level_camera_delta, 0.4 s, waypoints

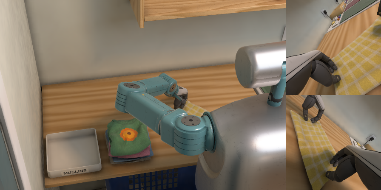R 366 1219 1227, 0 100 0, 14 0 99, 25, tips 15 27 124, 21 67 125, 4 67 125. L 172 1219 1379, 0 100 0, -56 0 -83, 18, tips 15 -30 124, 21 -62 125, 4 -63 125. Base. Camera 1234, 1 64 77, 100 -1 0

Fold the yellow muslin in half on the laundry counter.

R499494499500500500502t501498500i500499500m500500500 L501494500500500500501t501499500i500499499m500499500 B500500500
